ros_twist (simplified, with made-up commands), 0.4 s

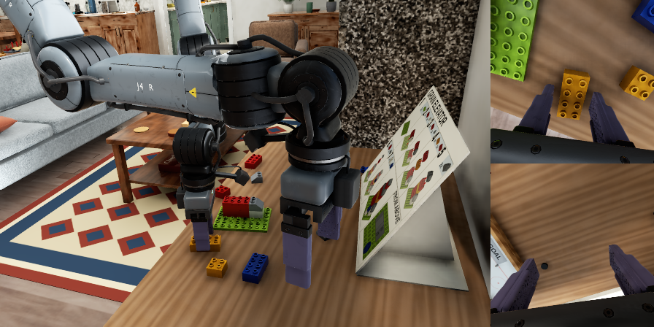R 600 -240 958, 0 0 -100, 0 100 0, 94. L 292 -71 778, 0 0 -100, 47 -88 0, 48. Base. Camera 743 -628 1266, -48 78 -41, 86 50 -5

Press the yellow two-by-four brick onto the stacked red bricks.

right_twist: {linear: {x: 0.000, y: 0.000, z: 0.000}, angular: {x: 0.00, y: 0.00, z: 0.00}}
right_gripper: {position: 0.094}
left_twist: {linear: {x: 0.001, y: 0.000, z: -0.024}, angular: {x: 0.00, y: 0.00, z: 0.00}}
left_gripper: {position: 0.008}
cmd_vel: {linear: {x: 0.000, y: 0.000}, angular: {z: 0.000}}
